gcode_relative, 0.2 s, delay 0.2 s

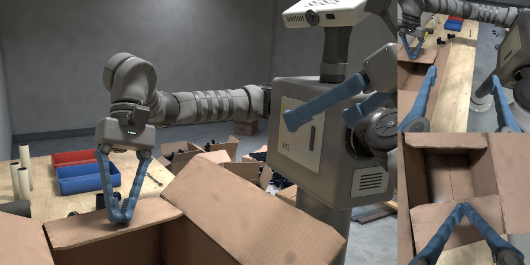R 577 173 211, 17 45 -88, 94 20 28, 0. L 266 277 384, 20 -76 -61, -98 -20 -7, 124. Camera 634 716 501, -33 -91 -26, -94 33 2

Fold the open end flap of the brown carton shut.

T1 G91 G1 X0.2 Y-0.1 Z-1.3
